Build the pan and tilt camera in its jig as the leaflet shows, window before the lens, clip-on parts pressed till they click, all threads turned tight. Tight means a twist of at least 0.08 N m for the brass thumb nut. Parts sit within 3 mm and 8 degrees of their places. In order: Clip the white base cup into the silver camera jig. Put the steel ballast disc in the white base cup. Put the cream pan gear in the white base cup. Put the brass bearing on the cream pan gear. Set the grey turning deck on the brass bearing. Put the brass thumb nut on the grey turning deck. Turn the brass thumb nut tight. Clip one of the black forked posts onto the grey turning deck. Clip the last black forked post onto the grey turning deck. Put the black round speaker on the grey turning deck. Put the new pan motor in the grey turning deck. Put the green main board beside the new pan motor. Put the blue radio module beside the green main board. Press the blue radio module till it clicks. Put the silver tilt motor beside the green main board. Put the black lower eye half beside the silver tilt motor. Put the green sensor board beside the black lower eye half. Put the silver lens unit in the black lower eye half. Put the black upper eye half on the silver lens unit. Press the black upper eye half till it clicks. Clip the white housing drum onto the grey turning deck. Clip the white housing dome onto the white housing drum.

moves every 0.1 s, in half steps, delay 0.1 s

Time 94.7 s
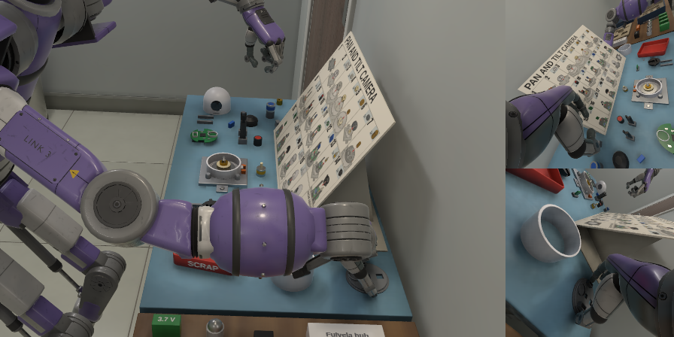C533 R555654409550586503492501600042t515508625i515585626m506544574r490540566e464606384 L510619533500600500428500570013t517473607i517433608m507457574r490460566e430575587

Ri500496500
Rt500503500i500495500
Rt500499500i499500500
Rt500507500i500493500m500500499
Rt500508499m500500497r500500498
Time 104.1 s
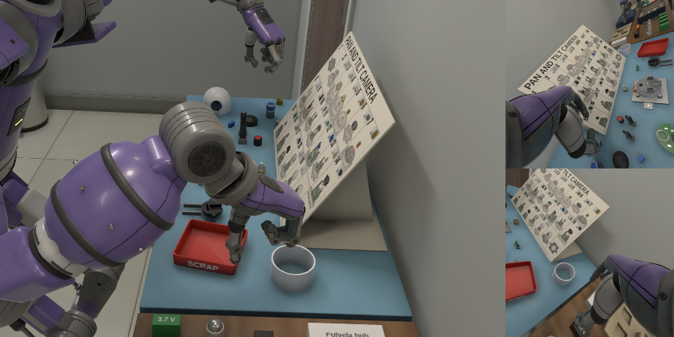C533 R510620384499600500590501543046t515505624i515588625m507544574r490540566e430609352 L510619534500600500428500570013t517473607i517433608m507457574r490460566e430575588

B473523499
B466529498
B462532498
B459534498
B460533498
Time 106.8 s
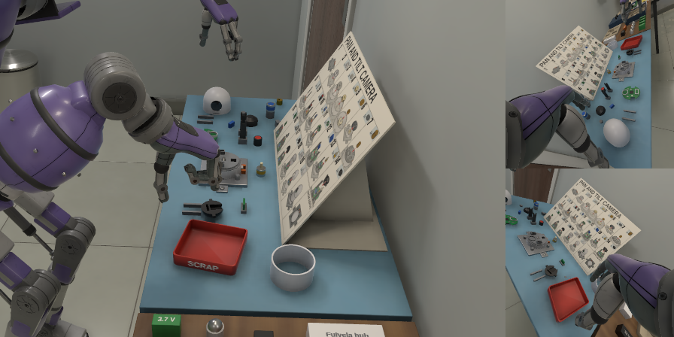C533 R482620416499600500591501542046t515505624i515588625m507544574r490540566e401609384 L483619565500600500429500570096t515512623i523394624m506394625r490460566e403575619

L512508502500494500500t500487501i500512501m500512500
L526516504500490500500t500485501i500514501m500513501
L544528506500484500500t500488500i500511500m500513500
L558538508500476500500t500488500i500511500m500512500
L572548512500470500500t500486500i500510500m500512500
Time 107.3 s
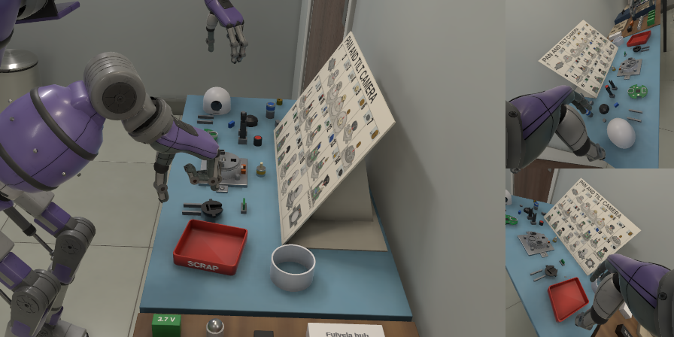C533 R482620416499600500591501542046t515505624i515588625m507544574r490540566e401609384 L488622565500600500424500565071t515496624i523410626m506409626r490460566e407574619

L580550512500466498500t500487500i501511500m500512500
L584552512500464498500t500490500i500511500m500512500
L586552512502464498500t500491500i500512500m500512500
L584554512502464498500t500499500i500502500m500501500
L582552512500466498500i500502500m500501500e568502462
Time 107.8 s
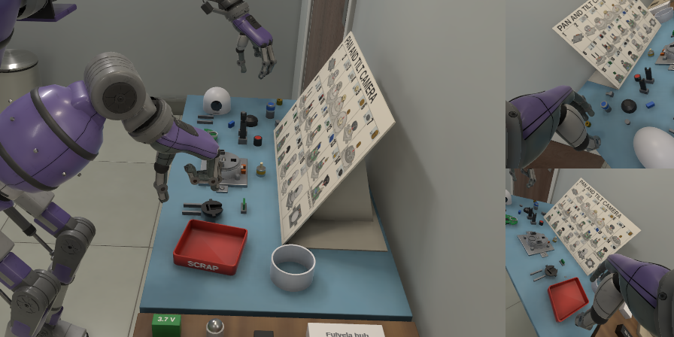C533 R482620416499600500591501542046t515505624i515588625m507544574r490540566e401609384 L510636569499600500407499538032t515477625i523429626m506430626r490460566e425575611

L572546510500470498500t500497500i500503500m500503500
L558534508500476498500t500497499i500504499m500503499
L534530506502484498500t500499500i500502500m500501500
L520524504502492498500t500499500i500501500m500501500
L508518502t500495499i500503499m500503499r500500499
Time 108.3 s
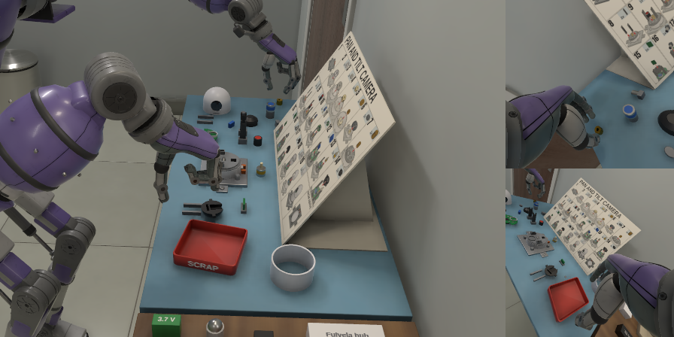C533 R482620415499600500591501542046t515505624i515588625m507544574r490540566e401609384 L524646571499600500402499518029t515476624i524432625m506431625r490460566e435576605

L502514500t500498500i500501500m500501500r499500500
Lt500497500i500502500m500501500r499500500
Lt500502501i500499501m500499501r500500501
L500500500t500501500i500499500
Lt500501500i500499500
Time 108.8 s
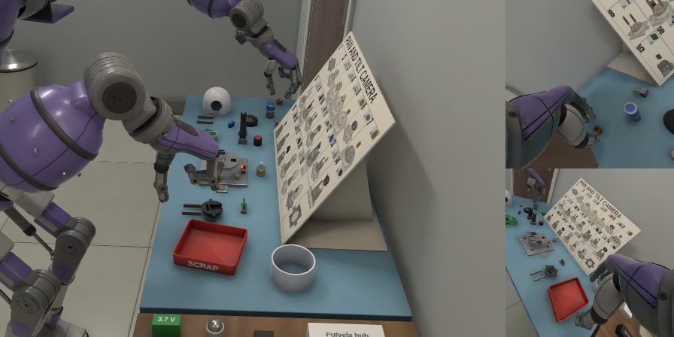C533 R482620415499600500591501542046t515505624i515588625m507544574r490540566e401609384 L525648571500600500402500517026t515474624i524433625m506432626r490460566e436577604

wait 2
L500510500
L500520500500498500500
L500524500
L500520498
L500514498
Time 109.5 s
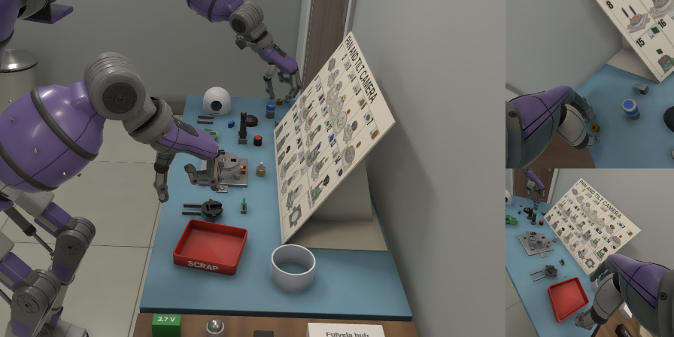C533 R482620416499600500591501542046t515505624i515588625m507544574r490540566e401609384 L525652571500600500401500516026t515474624i524433625m506432626r490460566e437578603

L500510500498500500500
hold
hold
hold
Lt500495500i500505500m500506500
hold
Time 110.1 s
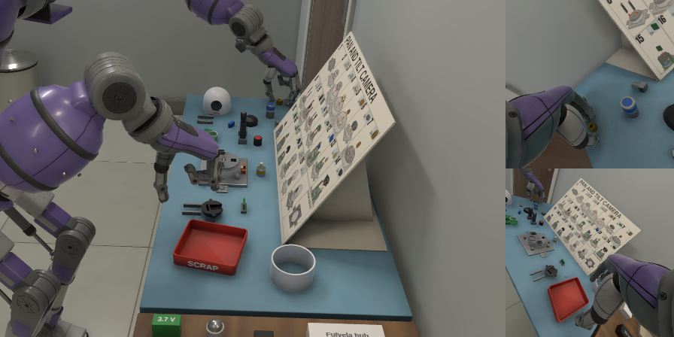C533 R482620415499600500591501542046t515505624i515588625m507544574r490540566e401609384 L525654571500600499401500516024t515473624i524434626m506434626r490460566e437579603

Lt500495500i500506500m500506500
Lt500496500i500506500m500506500
Lt500496500i500506500m500506500
Lt500496500i500506500m500506500
Lt500498500i500506499m500506499
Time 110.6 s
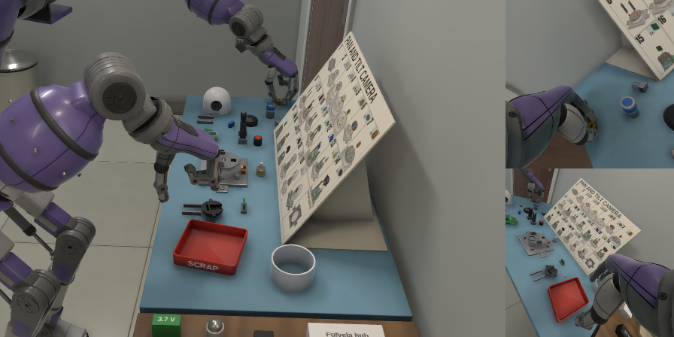C533 R482620415499600500591501542046t515505624i515588625m507544574r490540566e401609384 L525654571500600499401500516010t515467624i524442626m506443626r490460566e437579603

Lt500497499i500502499m500502499
Lt500492498i499502499m500503498r500500498
Lt501487496i499503498m500504497r500500497
Li499505498r500500497
Lt501488496i499507498m499507497r500500497
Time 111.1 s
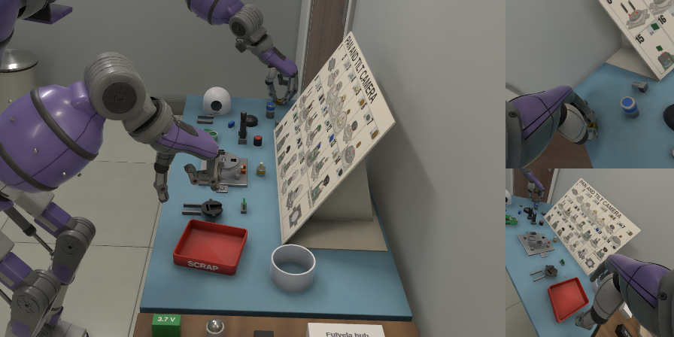C533 R482620416499600500591501542046t515505624i515588625m507544574r490540566e401609384 L525654571500600499401500516007t515465624i524444625m507444626r490460564e437579603

Lr500500497
Lr500500497
Lr500500497
L500494498
L500482500r500499497
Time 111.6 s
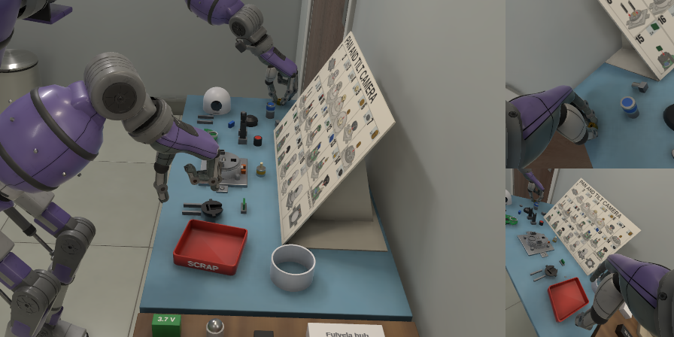C533 R482620415499600500591501542046t515505624i515588625m507544574r490540566e401609384 L525654571500600499401500516006t515465624i525444626m506445625r490460559e437579603

L498464492500496500500
L492450480500492500500
L484444456500484500500r500499499
L474452434500474500500e508478494
L468462416500466500500
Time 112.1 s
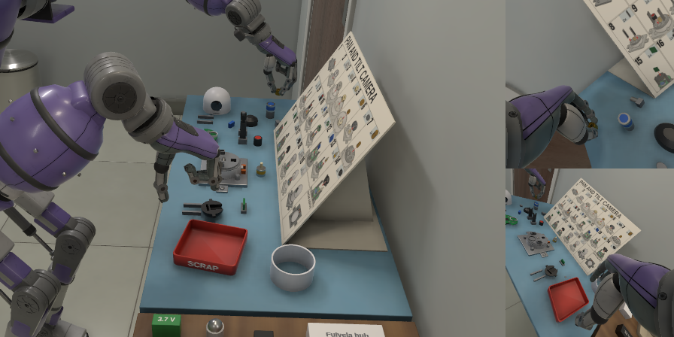C533 R482620416499600500591501542046t515505624i515588625m507544574r490540566e401609384 L523643565500600499400500508006t515465624i525444626m506445625r490458557e436576604

L464472408500462500500
L464482410500462502500
L464484410500464502500
L464484406500464502500e556488438
L464488408500464502500e556488432
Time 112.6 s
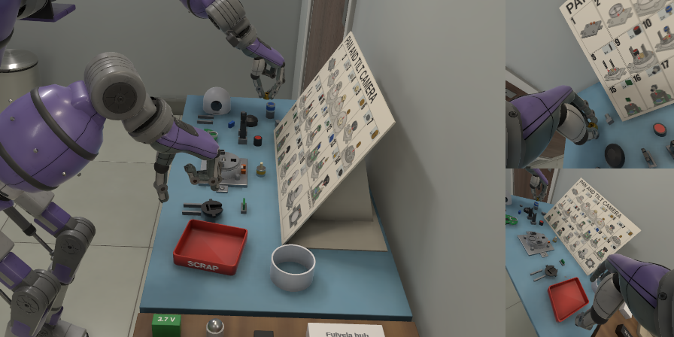C533 R482620416499600500591501542046t515505624i515588625m507544574r490540566e401609384 L513636540500600500404500473005t515465624i525444626m506445625r490458556e446573594

L464490406500462500500e558492420
L464496408500462500500e556500412
L464498406500462502500e552502406
L464500406500464502500e548508396
L466502408502464500500e540510394
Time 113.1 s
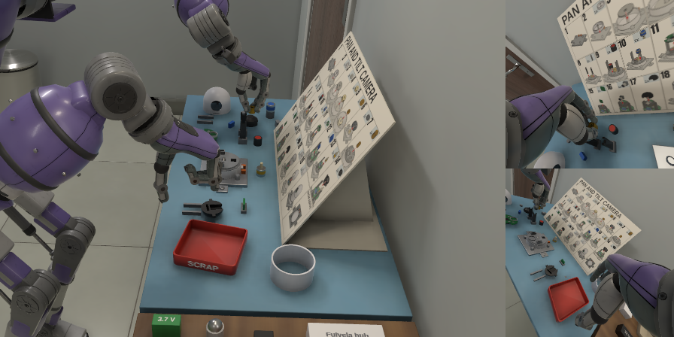C533 R482620415499600500591501542046t515505624i515588625m507544574r490540566e401609384 L504635516500600499418500442006t515465624i525444626m506445625r490458556e460573572

L464506408500464500500e532510392
L464508408500462500500e524494384
L462516408500462502500e516480376
L466516416500466500500e506472384
L474514430500472500500e498488408
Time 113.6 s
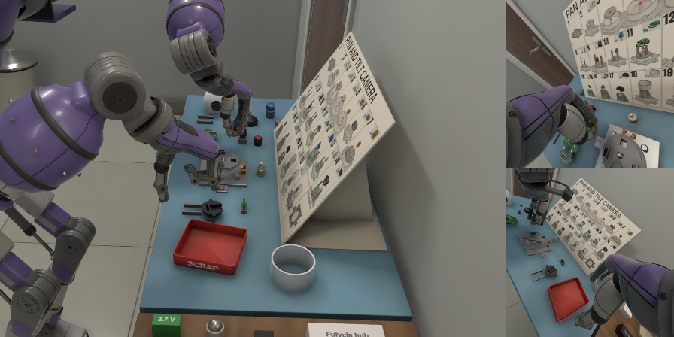C533 R482620415499600500591501542046t515505624i515588625m507544574r490540566e401609384 L496638494500600500439500421006t515465624i525444626m506445625r490458556e466572548

L480512446500478500500m500505498r500499499e496506428
L486516464500486502500i498507497e496516456
L492516480498492500500e498514476
L498514492
L498512498500500500500
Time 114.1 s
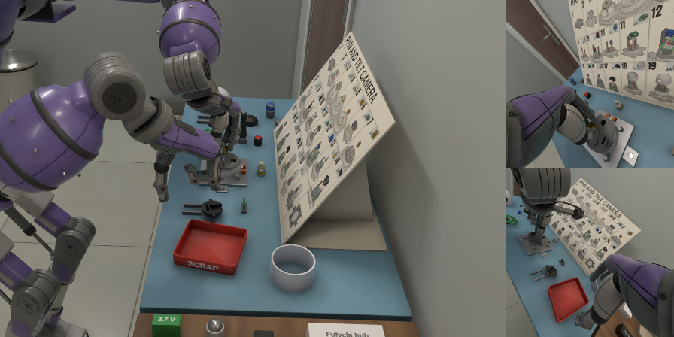C533 R482620415499600500591501542046t515505624i515588625m507544574r490540566e401609384 L492642484500600500451500413006t515465624i524445625m506445626r490457555e465573531

L500506500
hold
hold
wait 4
L500500500502500500500
L500504500504500502500
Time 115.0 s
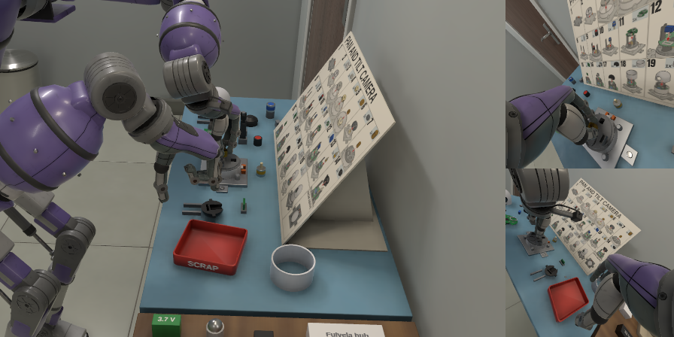C533 R482620415499600500591501542046t515505624i515588625m507544574r490540566e401609384 L492642484500600500451500413006t515465624i524445625m506445626r490457555e465573531

L500506500506500502500
L502506500
L500506500
L500506502
L500506500
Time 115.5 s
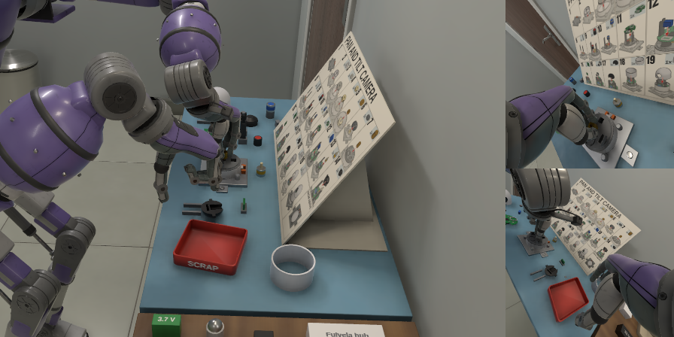C533 R482620416499600500591501542046t515505624i515588625m507544574r490540566e401609384 L492644484499600503451502413006t515465624i524444625m506445626r490457555e465574530

hold
L500502500
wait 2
L500502500500544500500
L500502500500588500500e506466556
L500500500500610500500
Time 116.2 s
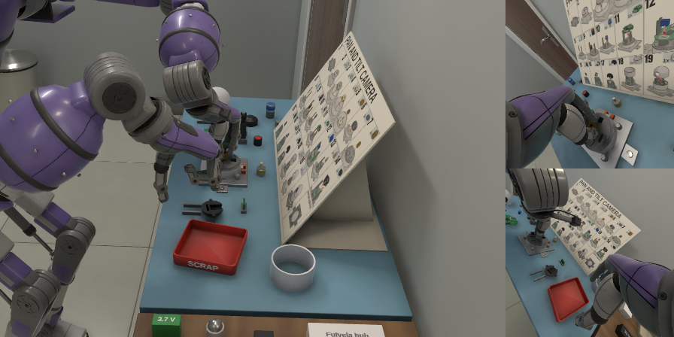C533 R482620415499600500591501542046t515505624i515588625m507544574r490540566e401609384 L492644484499600503442502418005t515465624i524445625m506445626r490457555e465574531

L500502502500610502500
L500502502500610502500e496470590
L500502502500612500500
L500500502500610500500e486478590
L500502502500610500500
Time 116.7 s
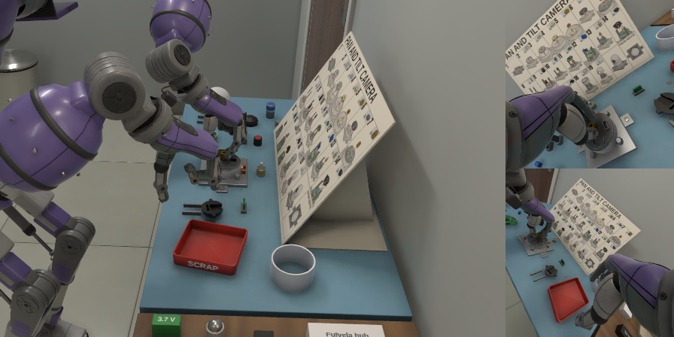C533 R482620415500600500591501542046t515505624i515588625m507544574r490540566e401609384 L492644484502600503400502503006t515466624i524445625m506445626r490457555e465565552

L500502502500612502500e480480570
L498502502500606502500
L500502502498580500500e488456512
L500502502498550500500
L500502500500534502500
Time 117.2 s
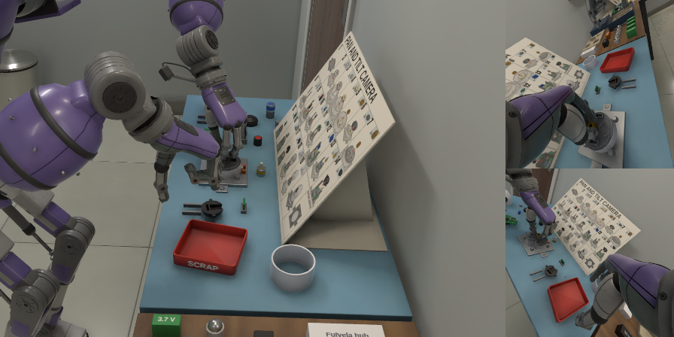C533 R482620416499600500591501542046t515505624i515588625m507544574r490540566e400609384 L492644484504600501441502580005t516465624i524444625m506445626r490457555e460558566

L500502502500530502500e498464470
L500502502500530502500e498474478
L502502500500528500500
L502502500500530500500
L500502500500542500500
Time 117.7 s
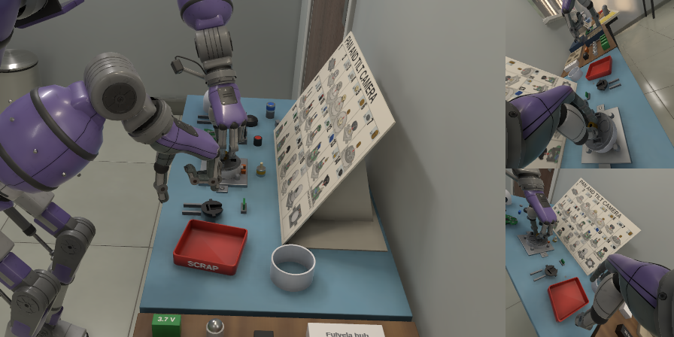C533 R482620415499600500591501542046t515505624i515588625m507544574r490540566e401609384 L492644484504600499468502595005t516465624i524444625m506445626r490457555e460555564

L500502500500556502500e504624548
L502500500500564502500e502618524
L502500502500578500500e504606492
L502502502500594500500
L502502502500606500500
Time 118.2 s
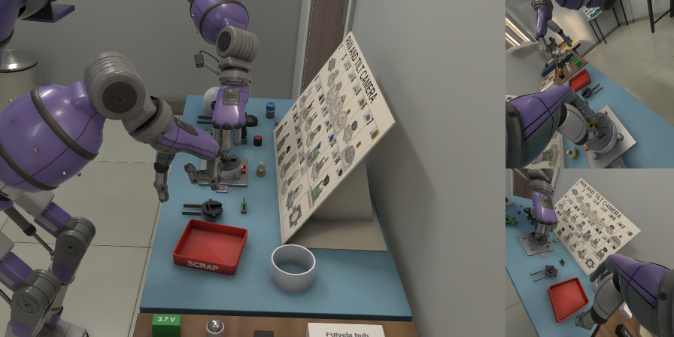C533 R482620415499600500591501542046t515505624i515588625m507544574r490540566e401609384 L492644484503600498524501597005t516465624i524444625m506445626r490457555e462581566

L502502500500608502500
L502502500502612500500e518508372
L500502500502612500500
L500500500502588500500e500490388
L500500500502546500500
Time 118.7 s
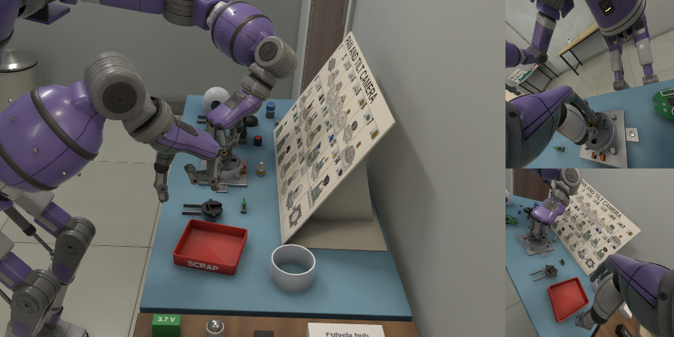C533 R482620416499600499591501542046t515505624i515588625m507544574r490540566e401609384 L492644484500600496590502544005t516465624i524444625m506445626r490457555e465584543

hold
L500500500502502500500
Lt499491497i498506498
L500500500502500500500t499490497
L500498502504500498500t500495499i499504499m500502499
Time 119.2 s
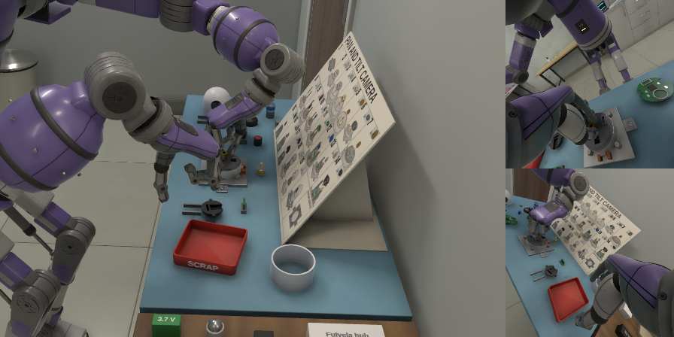C533 R482620416499600500591501542046t515505624i515588625m507544574r490540566e401609384 L492644484498600496597503525006t516465624i524444625m506445626r490457555e465584535

L502494502508500496500t500499500i500501500m500501500
L504492500508480496500t500501500i500499500m500499500
L504494502504438498500t500501500i500499500m500499500
L502496504500402500500t500502500i500499499m500499499e502490614
L500498506498384500500t500503500i500498499m500498499
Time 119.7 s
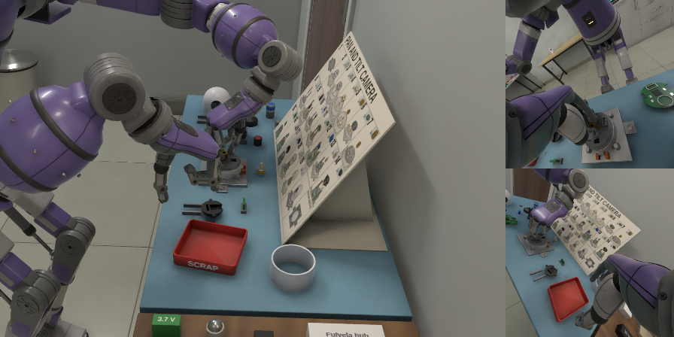C533 R482620415499600500591501542046t515505624i515588625m507544574r490540566e401609384 L492644484501600501587499550010t516467624i525442626m506442627r490457555e465582546

L500498502498382500500t500501500
L500498502498384500500e478472610
L498496500498394500500m500502499e480450580
L498496500496412500500e486436546
L500498500496426500500
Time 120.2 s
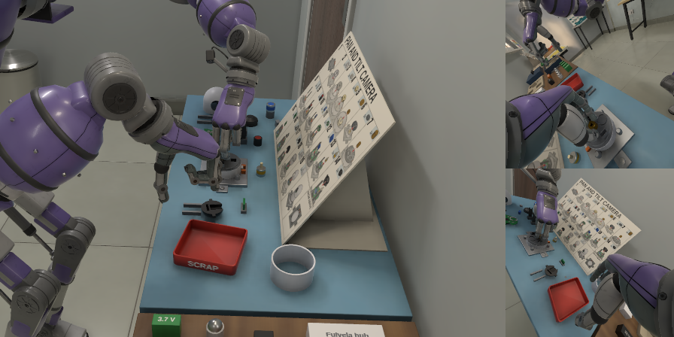C533 R482620416499600500591501542046t515505624i515588625m507544574r490540566e401609384 L492643485500600502508498600014t516468624i525439625m506440626r490457555e461572569

L500500500498430500500
L498500500498438500500i500501500
L496498500498444500500e496460494
L496498500498446500500e498508510
L498500500500444500500
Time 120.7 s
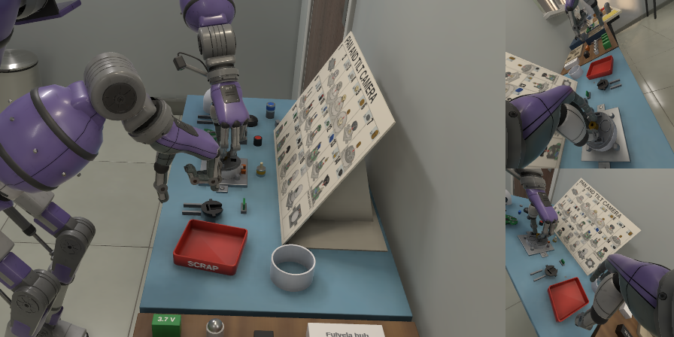C533 R482620415499600500591501542046t515505624i515588625m507544574r490540566e401609384 L492643485499600501453499588013t516468624i525440625m506440625r490457555e460561569

L500500500500430500500
L500500498500412500500m500501500
L502500498500400500500
L500498498500392498500m500502500e520520432
L500500498500386498500m500501500
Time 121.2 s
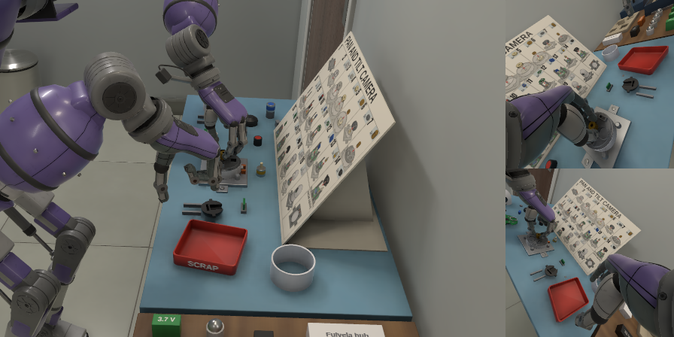C533 R482620416499600500591501542046t515505624i515588625m507544574r490540566e401609384 L492643485498600499406499535013t516468624i525440625m506441626r490457555e463569563

L500500496500384498500e518518402
L498504498500384500500i500499500m500498500r500501502
L500498498502386500500m500497500r500501503e506524404
L500500498502384502500i499499500m500497500r500501503
L500500498502386502500i499499500r500501505e494530416
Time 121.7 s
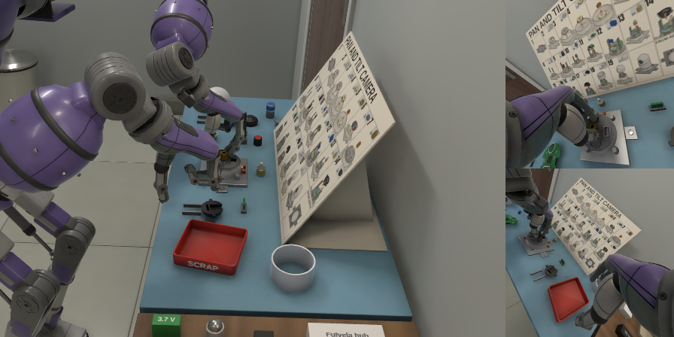C533 R482620415499600500591501542046t515505624i515588625m507544574r490540566e401609384 L492643484501600498420499439014t516468624i525439625m506439626r490458558e466575539

L498502500502384502500r500501505e490508416
L498502500502386502500r500501505e486482420
L500498498500412500500r500501504e488482442
L502498498500454500500
L500500500500486500500t499500500
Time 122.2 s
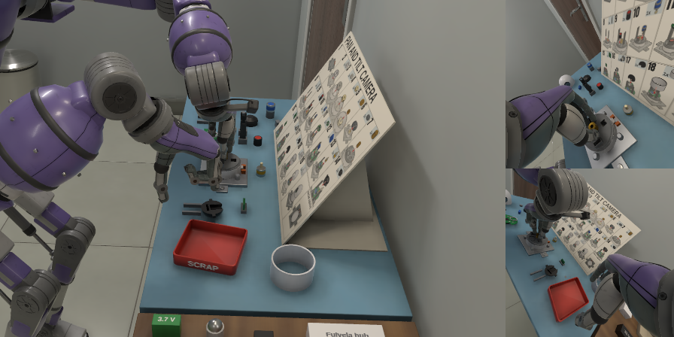C533 R482620415499600500591501542046t515505624i515588625m507544574r490540566e401609384 L492643484501600499499499400015t516468624i524438625m506438626r490460565e463575523

hold
hold
hold
L500504500t500495500i500505500m500506499
L500508500502504502500
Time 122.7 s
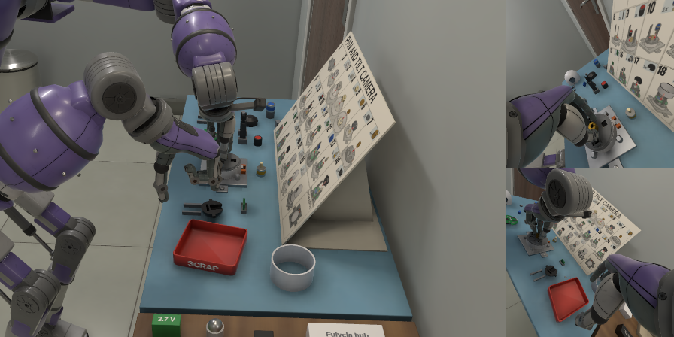C533 R482620415499600500591501542046t515505624i515588625m507544574r490540566e401609384 L492643484501600499501499400015t515468624i524439625m506438626r490460566e463575523

L500506498502516502500t500495500i500505500m500506500
L500504498500534502500t500497499i499501499m500501499
L500502500500564500500t501492497i499504498m500503498r500500499e506472530
L500502500500594500500t501487496i498506498m500506497r500500497
L500500500500608500500t501486495i499507498m500506497
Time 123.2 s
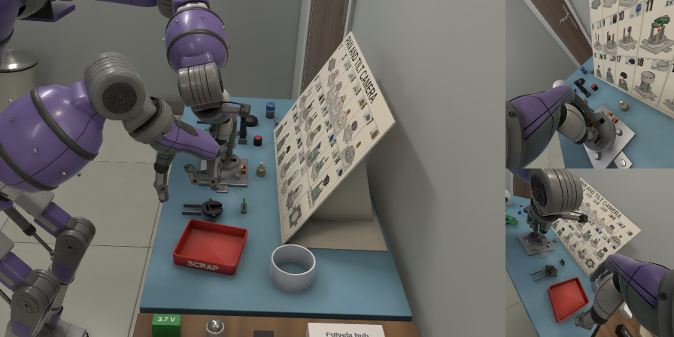C533 R482620415499600500591501542046t515505624i515588625m507544574r490540566e401609384 L492644484500600500458500409007t516464624i524442625m506442625r490460564e464571528

L500500502500610500500r500500497e508462572
L500500502500608500500t500488496r500500497
L500498502500608500500e498464584
L500498502500610500500r500500497
L500500502500608500500e490478590
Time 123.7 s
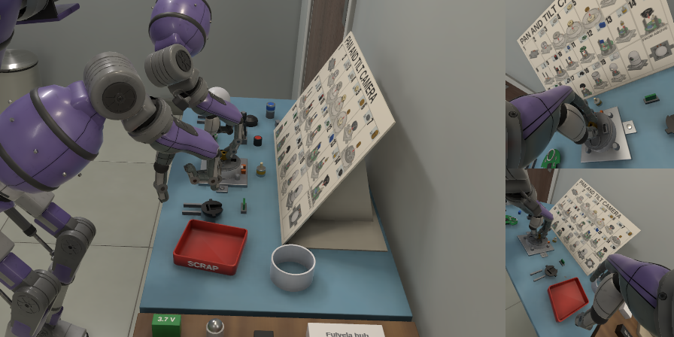C533 R482620415500600500591500542046t515505624i515588625m507544574r490540566e401609384 L491644484500600501401500485006t516464624i524443625m506443624r490460560e465562548

L500500502500608502500r500499497e484478592
Re500500500 L502500502500608502500
L502500504498608502500
L500500502498602502500r500499499e484460528
L502500502498576500500
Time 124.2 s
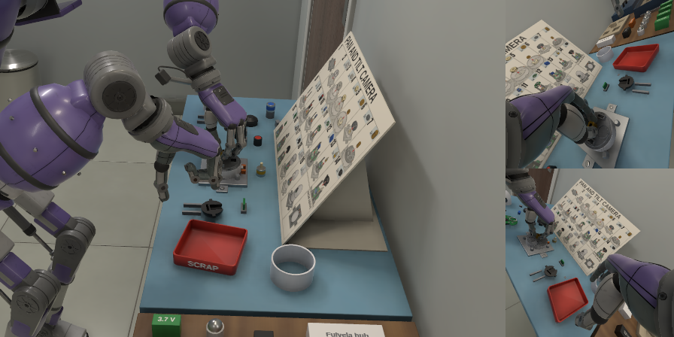C533 R482620415499600500591501542046t515505624i515588625m507544574r490540566e401609384 L491644484500600501425499566006t516463624i524442625m506442625r490459557e461558563

L502500500498546500500
L500500500500528502500
L500500500500524502500e496460456
L504500500500524500500
L502500500500524500500e502510508
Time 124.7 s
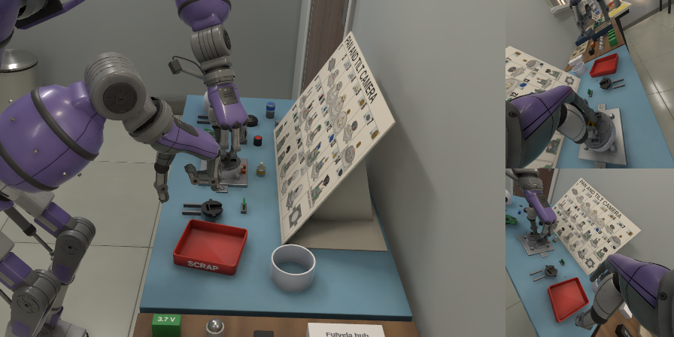C533 R482620415499600500591501542046t515505624i515588625m507544574r490540566e401609384 L492644485500600500458500591006t515463624i524442625m506442625r490458556e459547557

L502500498500524500500
L502500500500526500500
L502500500500532500500
L502500500502550500500
L502500500500568500500t499488496m500505498r500499499
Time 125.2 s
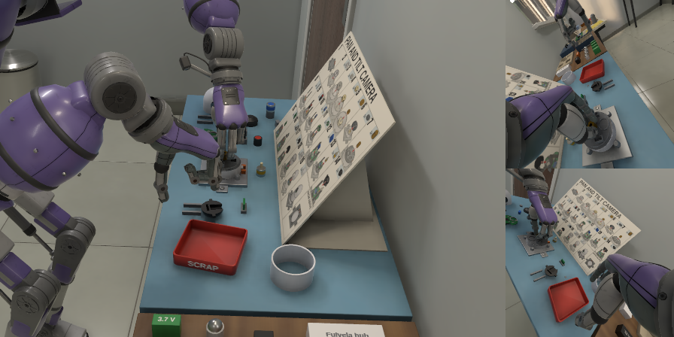C533 R482620415499600500591501542046t515505624i515588625m507544574r490540566e401609384 L492644484500600501485499599006t516463624i524443625m506442624r490458556e461564568

L502500502498580500500e510574488
L502500500500594500500
L502500498500604498500
L502500498500612500500e518534396
L502500498500612500500
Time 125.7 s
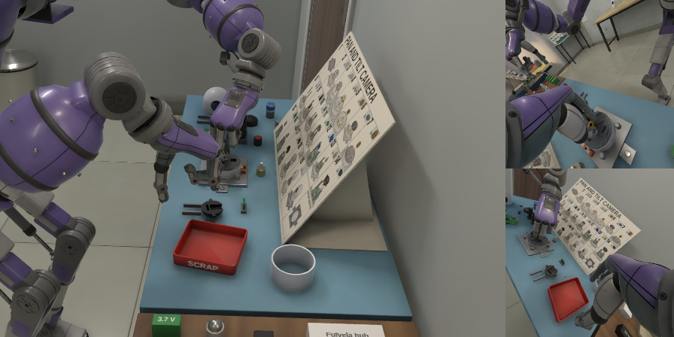C533 R482620415499600500591501542046t515505624i515588625m507544574r490540566e401609384 L492644485500600500556500583006t516463624i524442625m506442625r490457555e464578560

L502500498502610498500
L500498498502596498500e498504382
L500498498502554500500
hold
hold
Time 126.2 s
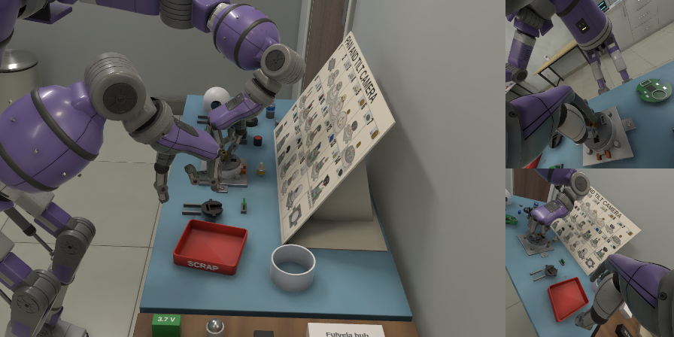C533 R482620415499600500591501542046t515505624i515588625m507544574r490540566e401609384 L492644484498600498597502524006t515463624i524443625m506442625r490457555e465581533

hold
L500494500504500496500t499492497i499504498m500504498
L500490500504494494500t500498500i500501500m500501500
L500490500504456496500t500501500i500499500m500499500
L500492502502414498500t500501500i500499500m500499500e504486602
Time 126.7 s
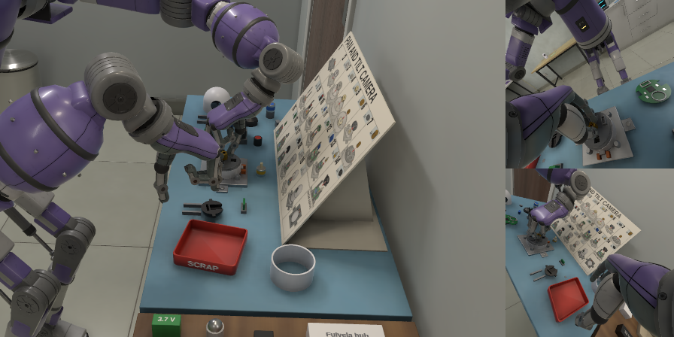C533 R482620415499600500591501542046t515505624i515588625m507544574r490540566e401609384 L492643484502600502594498535008t515465625i525441626m506441625r490457555e465580537

L500498504500390500500t500502500i500498500m500498500e498482624
L500500504498382500500m500498500
L500500502498384500500i500498500e482470610
L498500502498386500500
L498500500498404500500e482440554
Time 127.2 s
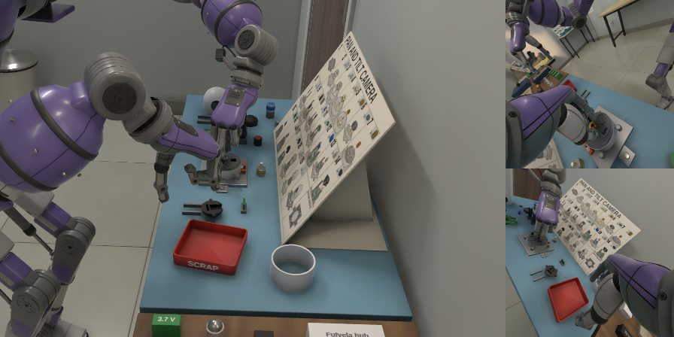C533 R482620416499600500591501542046t515505624i515588625m507544574r490540566e401609384 L492643485500600503531497595013t515466624i525439626m506439625r490457555e464575561

L498502500498418500500
L500500500498428500500t500501500r500501502
L498500500498442500500i499500500r500501505e492412470
L498500500498460500500t500501500r500501506
L500500500500466498500t500501500r500501505e490422444
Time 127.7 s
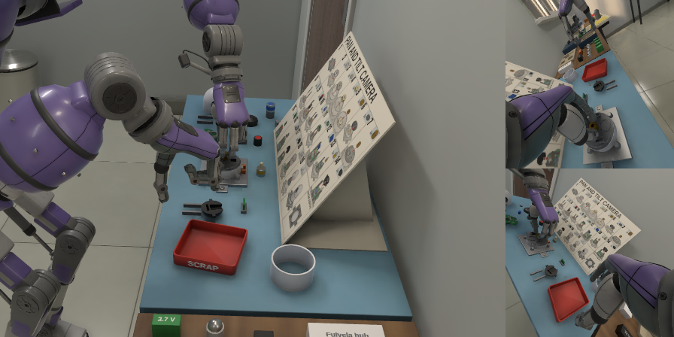C533 R482620415499600500591501542046t515505624i515588625m507544574r490540566e401609384 L492643485498600501465498593014t515467625i524438626m506439625r490458560e460552562

L500500500500470500500r500501505
L498498502500472502500r500501504
L496500500500470502500r500501503e500502504
L500500500500468500500
L502500500500462500500
